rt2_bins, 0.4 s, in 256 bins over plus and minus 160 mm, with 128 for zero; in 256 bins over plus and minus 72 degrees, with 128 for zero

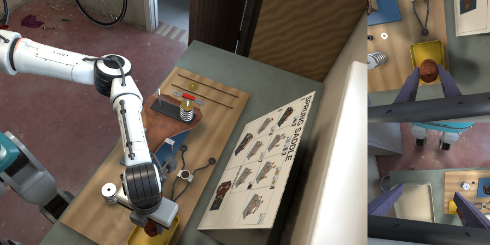R 342 -6 389, 0 0 -100, 0 100 0, 128. L 558 238 113, 0 0 -100, 98 19 0, 44. Base. Camera 746 100 870, -34 47 -81, 79 61 2

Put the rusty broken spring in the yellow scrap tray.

0 128 128 128 128 128 128 0 128 128 121 128 128 128 185 128 128 128
